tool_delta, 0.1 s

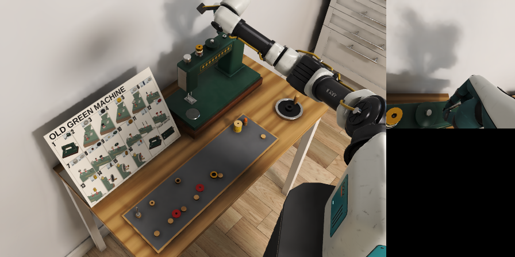R 93 899 1130, -1 100 6, -20 -6 98, 0, tips 15 38 124, 16 55 126, 6 44 65, -10 42 58, -22 41 53. Base. Camera 1222, 0 80 61, 100 0 0

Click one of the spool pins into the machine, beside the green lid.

R472526510499499510500t501508498i501493498m500500500r500500500l500500500 B500500500
